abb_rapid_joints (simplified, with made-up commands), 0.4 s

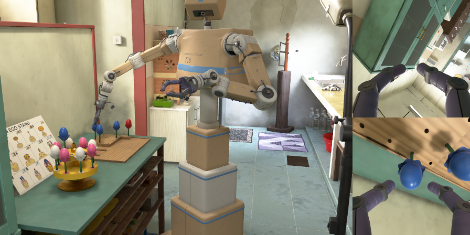R joints 47 59 -69 52 -43 -8 7, 425 -607 146, 33 -13 -94, 38 93 0, 50, tips 0 -33 147, 0 33 147. L joints 7 40 -24 128 24 -48 -33, 518 327 467, 99 4 -14, -10 85 -52, 16, tips 0 16 146, 0 -16 147. Torso joints 692. Base. Camera 1338 1498 691, -58 -78 -23, -80 60 -1
T_ROB_R: MoveAbsJ [46.6,59.3,-69.1,51.9,-42.6,-8.3,7.0], v10, fine, tool0;
T_ROB_R: g_MoveTo 49.8;
T_ROB_R: Set_thumb [0.0,-33.3,146.5];
T_ROB_R: Set_index [0.0,33.1,146.7];
T_ROB_L: MoveAbsJ [7.1,39.9,-24.3,127.7,24.5,-48.2,-32.5], v10, fine, tool0;
T_ROB_L: g_MoveTo 15.7;
T_ROB_L: Set_thumb [0.0,16.5,146.2];
T_ROB_L: Set_index [0.0,-15.8,146.6];
Set_torso [692.2];
Set_base [0.0,0.0,0.0];

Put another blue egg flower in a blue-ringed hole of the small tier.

T_ROB_R: MoveAbsJ [45.1,55.4,-69.9,45.3,-39.1,-6.2,4.7], v80, fine, tool0;
T_ROB_R: g_MoveTo 49.9;
T_ROB_R: Set_thumb [0.0,-33.7,146.5];
T_ROB_R: Set_index [0.0,33.9,146.7];
T_ROB_L: MoveAbsJ [7.0,39.9,-24.3,127.8,24.6,-48.2,-32.6], v10, fine, tool0;
T_ROB_L: Set_thumb [0.0,16.6,146.2];
T_ROB_L: Set_index [0.0,-15.9,146.5];
